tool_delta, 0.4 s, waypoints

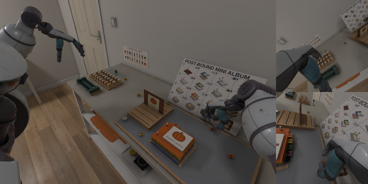R 352 521 471, -11 98 -19, -18 17 97, 14, tips 24 34 134, 26 82 135, 9 54 93. L -423 269 823, 0 100 0, -76 0 -65, 119, tips 21 14 152, 30 -130 154, 6 -130 154. Base. Camera 1353, -2 55 83, 100 3 0

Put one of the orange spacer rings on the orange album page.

R474500514479482463501t500500500i500499500m500500501 L500500501 B500500500
